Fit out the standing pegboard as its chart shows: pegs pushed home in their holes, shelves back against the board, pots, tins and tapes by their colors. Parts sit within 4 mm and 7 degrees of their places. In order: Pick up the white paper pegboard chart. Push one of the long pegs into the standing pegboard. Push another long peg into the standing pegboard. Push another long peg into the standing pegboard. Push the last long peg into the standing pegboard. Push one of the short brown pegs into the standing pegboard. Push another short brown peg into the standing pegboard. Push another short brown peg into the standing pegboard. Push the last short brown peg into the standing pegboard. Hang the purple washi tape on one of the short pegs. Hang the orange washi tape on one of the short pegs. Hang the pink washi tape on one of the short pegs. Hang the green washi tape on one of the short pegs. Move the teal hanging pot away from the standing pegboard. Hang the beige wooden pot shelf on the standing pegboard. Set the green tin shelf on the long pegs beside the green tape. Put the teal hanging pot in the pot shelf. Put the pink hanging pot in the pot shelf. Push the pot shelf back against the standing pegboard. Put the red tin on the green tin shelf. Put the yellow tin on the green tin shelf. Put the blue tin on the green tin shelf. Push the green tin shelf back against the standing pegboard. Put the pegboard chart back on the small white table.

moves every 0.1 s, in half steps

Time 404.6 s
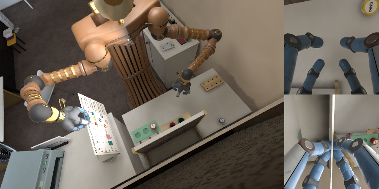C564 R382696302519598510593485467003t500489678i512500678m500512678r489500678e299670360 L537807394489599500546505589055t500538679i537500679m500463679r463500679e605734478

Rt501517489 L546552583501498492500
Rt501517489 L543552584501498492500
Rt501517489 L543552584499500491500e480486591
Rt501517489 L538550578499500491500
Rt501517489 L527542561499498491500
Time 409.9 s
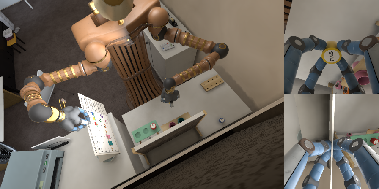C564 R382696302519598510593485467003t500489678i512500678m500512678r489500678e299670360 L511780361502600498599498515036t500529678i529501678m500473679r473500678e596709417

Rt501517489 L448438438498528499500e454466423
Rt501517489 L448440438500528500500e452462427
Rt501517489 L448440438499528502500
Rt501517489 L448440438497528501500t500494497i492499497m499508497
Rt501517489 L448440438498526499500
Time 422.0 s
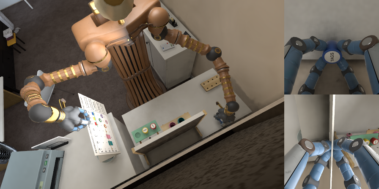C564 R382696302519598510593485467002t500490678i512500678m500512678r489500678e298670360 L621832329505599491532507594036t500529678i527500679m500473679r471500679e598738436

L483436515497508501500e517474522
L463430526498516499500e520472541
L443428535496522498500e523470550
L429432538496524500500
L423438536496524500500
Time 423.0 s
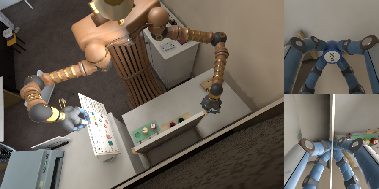C564 R382696302519598510593485467002t500490678i512500678m500512678r489500678e299670360 L585798343504598482564512576036t500529678i527500679m500473679r471500679e607724458

L409448517499524502500e503478488
L406450514500522500500e502476479
L406450509500522500500e500478472
L405448505500522500500e499480465
L406450503500522500500e498476458
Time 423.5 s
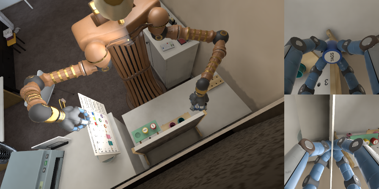C564 R382696302519598510593485467002t500490678i512500678m500512678r489500678e299670360 L560784346501598480579512561036t500529678i527500679m500473679r471500679e607718453

L408452499500524500500e493476448
L406450497500524500500e491476442
L406450492500522500500e486476434
L407452490500522500500e483476430
L408454487500522500500e477472424
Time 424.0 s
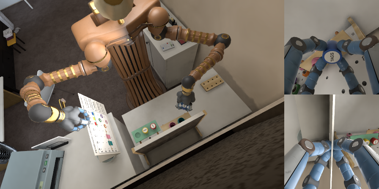C564 R382696302519598510593485467002t500490678i512500678m500512678r489500678e299669360 L534771344498598480590511542036t500529678i527500679m500473679r471500679e604710437

L407454484500522500500i491499496m500508497e472470420
L409452480500522500500e467474417
L408454476500524500500e459474414
L410456472500524500500e455472415
L411458468500522500500e449472417
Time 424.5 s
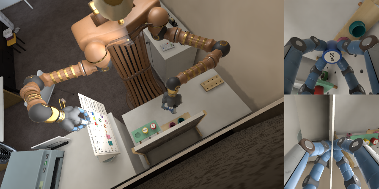C564 R382696302519598510593485467002t500490678i512500678m500512678r489500678e299669360 L508759338495598481597509522036t500529678i527500679m500473679r471500679e594701414

L412460467503522499500e445472417
L412458462503524499500
L413458458500522500500
L415464455500522500500e428480423
L417466449501524498500e425474429
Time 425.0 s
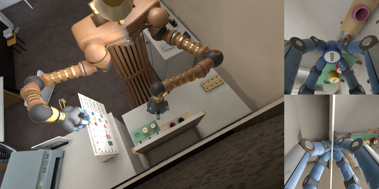C564 R382696302519598510593485467002t500490678i512500678m500512678r489500678e299669360 L484748326493599485600508501036t500529678i527500679m500473679r471500679e577694392

L419468445501524498500e418478430
L420472442501522498500e418486437
L423474439501522498500e411488438
L427484434501522498500e410494444
L430492428500522500500e405498447
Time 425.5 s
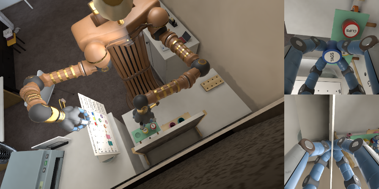C564 R382696302519598510593485467002t500490678i512500678m500512678r489500678e299669360 L462742309492599490598506479036t500529678i527500679m500473679r471500679e553689374

L436508424498520499500e407504454
L443524427498516499500e409512459
L462542444498508499500
L482550465
L496542483
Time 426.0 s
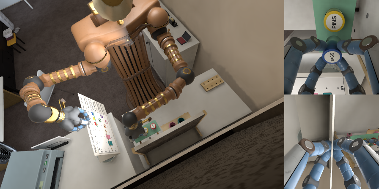C564 R382697302519598510593485467002t500490678i512500678m500512678r489500678e299669360 L448750291492599493594505467036t500529678i527500679m500473679r471500679e533693365

L503526497
L503510503
L501502503
hold
hold
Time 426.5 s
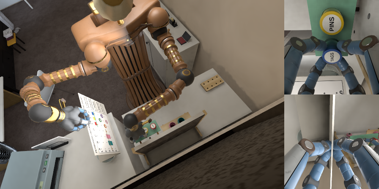C564 R382696302519598510593485467002t500490678i512500678m500512678r489500678e299669360 L448753290492599491594505467036t500529678i527500679m500473679r471500679e533695365

Lm499508497
hold
L504496506
hold
hold
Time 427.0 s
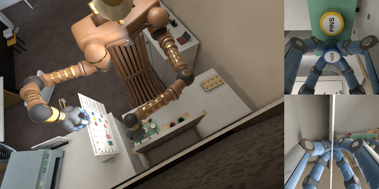C564 R382696302519598510593485467002t500490678i512500678m500512678r489500678e299669360 L448753291492599491594505468036t500529678i527500679m500473679r471500679e533695365

hold
L500500504
L500506504
L500508504
L501510503
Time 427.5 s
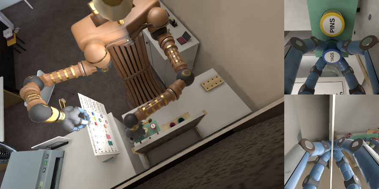C564 R382696302519598510593485467002t500490678i512500678m500512678r489500678e299669360 L448755291492599491594505468036t500529678i527500679m500473679r471500679e533696365

L501510503
L500508504
L500502504
hold
hold
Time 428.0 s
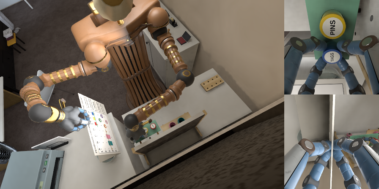C564 R382696302519598510593485467002t500490678i512500678m500512678r489500678e299669360 L448757291492599491594505468036t500529678i527500679m500473679r471500679e533697365

Li493500497r509500496
Lt500498499i497500498m500504498r504500498
Rt501518488 Lt500501500i501500500m500499500r499500500
hold
Lt500502500i502500500m500498500r498500500
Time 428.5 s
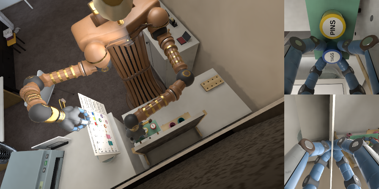C564 R382696302519598510593485467002t500490678i512500678m500512678r489500678e299669360 L448757291492599491594505468039t500530678i528500679m500472679r470500679e533697365

Lt500502500i502500500m500498500r498500500
Lt500504500i504500500m500496500r496500500
Lt500503500i505500500m500495500
Lm500495500
Lm500497500
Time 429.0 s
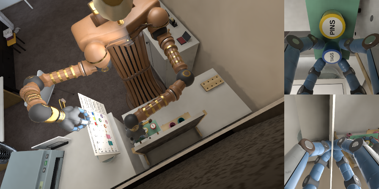C564 R382696302519598510593485467002t500490678i512500678m500512678r489500678e299669360 L448757291492599491594505468048t500534678i533500679m500467679r466500679e533697365

hold
hold
hold
L500484504e489486495
L500464504t500501500i501500500r499500499
L500454511496498500500
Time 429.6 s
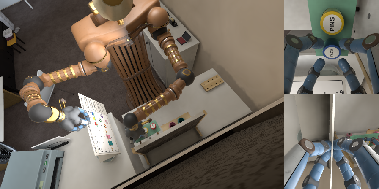C564 R382696302519598510593485467002t500490678i512500678m500512678r489500678e299669360 L448752291492599491595505468050t500535678i535500679m500465679r465500679e533694365

L501456520491496501500t500502501m500499500
L501470539481492499500i502500500m500498499r498500500
L502490565474490496500t500502500e551478523
L503504583469490492500t500502500i503500500m500497500r497500501e550476525
L503522590466492482500
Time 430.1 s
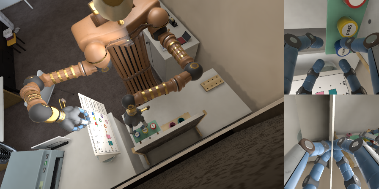C564 R382696302519598510593485467002t500490678i512500678m500512678r489500678e299669360 L449748305498595468597494476055t500537679i537500679m500463679r463500679e545688370

L503546590464496471500t500502500i502500500m500497500r498500500
L505570573468500461500m500498500
L509582551473502459500i501500500m500499500r499500500
L514570525483502467500e443504477
L516550504491500479500e461506484
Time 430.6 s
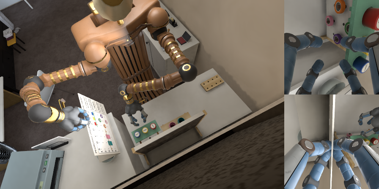C564 R382696302519598510593485467002t500490678i512500678m500512678r489500678e299669360 L452766318525580445589459481059t500539679i539500679m500461679r461500679e536686367

L516526492497500490500
L514508486
L510498485
L508496486
L508496486
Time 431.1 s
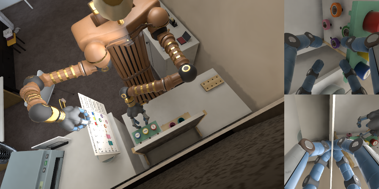C564 R382696302519598510593485467002t500490678i512500678m500512678r489500678e299669360 L455768313527579445588457481058t500539679i539500679m500461679r461500679e536686367

L510498485
L512498486
L512498487
L510498487
L509496489
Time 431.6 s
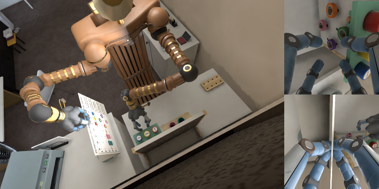C564 R382696302519598510593485467002t500490678i512500678m500512678r489500678e299669360 L458768309527579445588457481058t500539679i539500679m500461679r461500679e538687367

L505496493r499500500
L503498499
hold
Lt500501500
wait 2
L498498504
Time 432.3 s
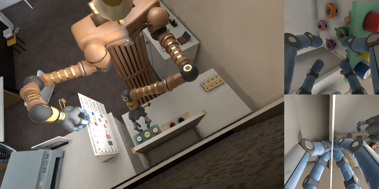C564 R382696302519598510593485467002t500490678i512500678m500512678r489500678e299669360 L458768308527579445588457481059t500539679i539500679m500461679r461500679e538687368

hold
hold
hold
L493498523e486496497
L486498544
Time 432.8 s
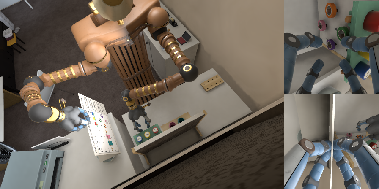C564 R382696302519598510593485467002t500490678i512500678m500512678r489500678e299669360 L457768309527579445588457481059t500540679i539500679m500461679r461500679e537686367

L503500557502500501500
L529504561504500502500
L565508559509500506500e572500531
R506494507 L591508552516502509500e603500550
R517482526 L602506548518502509500e608496563
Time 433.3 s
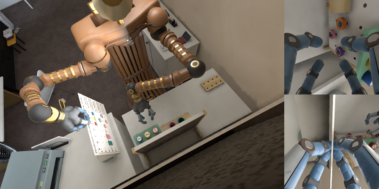C564 R382696302519598510593485467002t500490678i512500678m500512678r489500678e299669360 L468769324523583450589461478059t500540679i539500679m500461679r461500679e552686374

R530468549 L602504546518500509500
R539458568e506468511 L601500543518500509500
R549456576e509460510 L601498543518500509500
R557462579500494500500e515464500 L600498545516500509500
R564466577503484499500e520468487 L600496545516500509500
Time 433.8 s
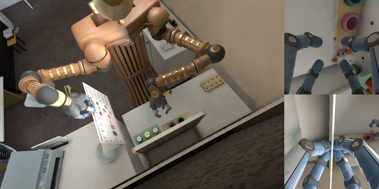C564 R394687319518598509594485469002t500490678i512500678m500512678r489500678e301660363 L495770336515592463592473472059t500540679i539500679m500461679r461500679e581685397

R569474575503476499500e526474472 L600494547519500507500
R572480572503470499500e534478460 L596492550519500508500
R575490569503464499500e541484447 L593490553516500509500
R581500567501458498500e550488436 L593486557516498509500
R583514562501454498500e559494424 L592484561517498507500
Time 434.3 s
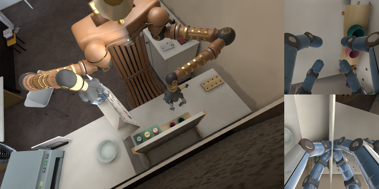C564 R414684338515598514599486498002t500490678i512500678m500512678r489500678e310654353 L521768350508597478594485469059t500540679i539500679m500461679r461500679e599683427

R583526557503452499500e569500416 L589484562517498507500
R582540548503450499500e577508410 L586482565517498507500
R579550539501448498500e584516409 L583478568517498507500
R576560531501448498500e587524412 L578476573517498505500
R570568524501450498500e590532416 L576476574517496505500
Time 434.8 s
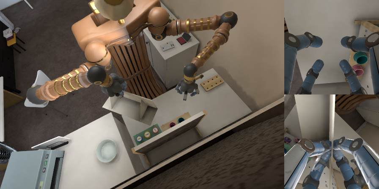C564 R436696349506598520589486543002t500490678i512500678m500512678r489500678e331655330 L545763369501600492595496468059t500540679i539500679m500461679r461500679e607681456

R563576519501452498500e585542422 L572476577517496505500
R557580514501454498500e584548430 L568472577516498504500
R552584510501456498500e581554438 L565472580516496504500
R547588506499458497500e576558445 L563472584516496504500
R540592503499460497500e568560454 L561470585516496504500
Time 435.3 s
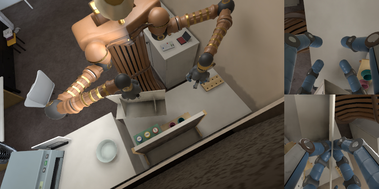C564 R451719353497598522563485576002t500490678i512500678m500512678r489500678e354668312 L563756391496600506596505472059t500540679i539500679m500461679r461500679e607677482

R534594501499462497500e561562462 L555470587516496504500
R530594499498464499500e557566465 L552472590514496502500
R526596500498468499500e551566471 L549474587514496502500
R522598500499478497500e536562480 L539484574513496501500
R515598500499486497500e523560486 L527494556511498500500
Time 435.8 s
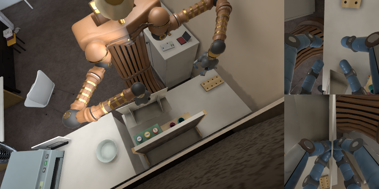C564 R460746353491597520536484592002t500490678i512500678m500512678r489500678e368685304 L578749414492598517596512476059t500540679i539500679m500461679r461500679e602674504

R508598501e517558490 L511498530
R505594504e514558493 L501498509504498500500
R498576506e506546496 Le505504487
R497554503e503534499
R501530492502500501500e500524500
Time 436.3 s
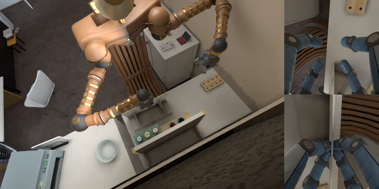C564 R461769353490597520534484593002t500490678i512500678m500512678r489500678e371699302 L579749418492598520597513478059t500540679i539500679m500461679r461500679e601674507

R507514481507500503500e505518498
R510510476509500504500e505516498
R511508472509500504500
R509512473509500504500 L497500501
R510510476509500504500
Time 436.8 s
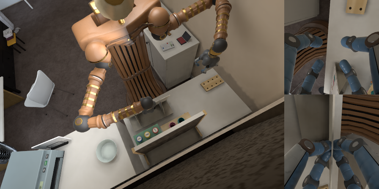C564 R464773347487595528534478591002t500490678i512500678m500512678r489500678e373703301 L580749418492598520597513478059t500540679i539500679m500461679r461500679e601674507

R509512478509500506500
R508512480509500506500
R503510488
hold
hold
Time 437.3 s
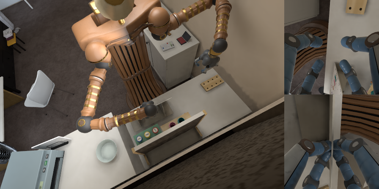C564 R467774342483593534535473590002t500490678i512500678m500512678r489500678e375706301 L580749418492598520597513478059t500540679i539500679m500461679r461500679e601674507

hold
hold
hold
L494498498
hold
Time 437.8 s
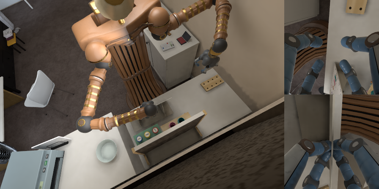C564 R466774342484593534535474590002t500490678i512500678m500512678r489500678e375706301 L579749417492598520597513478059t500540679i539500679m500461679r460500679e601674506

hold
hold
R497498501
hold
hold
hold
R497498501 L496498500
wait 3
Rt501514491i485495491m495483489r516504490
Rt500505497i494496497m497494497r506502497
Rt500499500i501500500m500501500r499500500
Rt500499500r499500500
Rt500499500i501499500m499502500r498501500
Rt500498499i502499499m499502499r498501499
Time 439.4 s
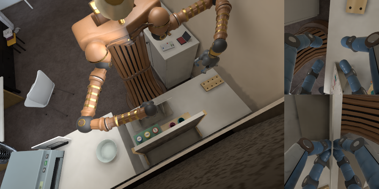C564 R467774342483593534535474590007t500487679i515501679m501514679r487499679e375706301 L579749417492598520597513478059t500540679i539500679m500461679r461500679e601674506

Rt500495499i505499499m499505499r495501499
Rt500488500i512499500m499512500r488501500
Rt500483500i516499501m499515501r481501500
Rt500488500i511500501m500511501r481501500
R497500501r486501500
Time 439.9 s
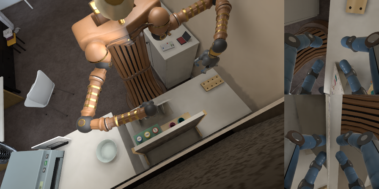C564 R467774342483593534535474590037t500471678i529500679m500528679r470500678e375706301 L579749417492598520597513478059t500540679i539500679m500461679r461500679e601674506

Rm500502500r495500500
Rt500501501r503500501
Rr506500501
R497498501
R499486497
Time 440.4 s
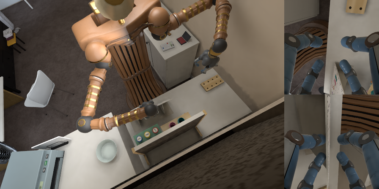C564 R467774342483593534535474590039t500471679i530500679m500530679r468500679e375706301 L579749417492598520597513478059t500540679i539500679m500461679r461500679e601674506

R501472492r502500500
R503460486
R502452486500502500500
R481446488499516502500e477464504 Le502500494
R456444491496532505500e448454511
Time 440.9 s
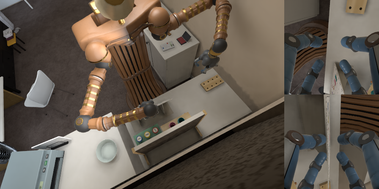C564 R466763339485593534540474588039t500471679i530500679m500530679r470500679e373699301 L579749417492598520597513478059t500540679i539500679m500461679r461500679e601674506

R429446493493540506500e418454521
R415448498494544509500e402456529
R408450499494544509500e396458538
R408452499494542509500e400456546
R409452500496540509500e401454553
